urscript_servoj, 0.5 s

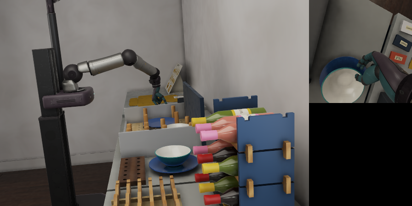R joints -6 79 58 64 -70 67 -97, 606 290 93, 64 -23 -73, -69 24 -68, 22, tips 15 28 124, 24 65 125, 7 65 126, -10 40 66, -21 39 60. Torso joints 735. Base. Camera 498 -1981 556, 2 98 -19, 100 -4 -8
servoj([-0.1111, 1.3778, 1.0087, 1.1101, -1.2274, 1.1653, -1.6856])
rq_move(197)
set_thumb([0.015, 0.028, 0.124])
set_index([0.024, 0.065, 0.125])
set_middle([0.007, 0.065, 0.126])
set_ring([-0.010, 0.040, 0.066])
set_little([-0.021, 0.039, 0.060])
set_torso([0.735])
set_base([0.000, 0.000, 0.0000])

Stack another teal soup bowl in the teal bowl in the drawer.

servoj([-0.1211, 1.4362, 1.0007, 1.0435, -1.2483, 1.1493, -1.7231])
set_thumb([0.015, 0.029, 0.124])
set_ring([-0.010, 0.041, 0.065])
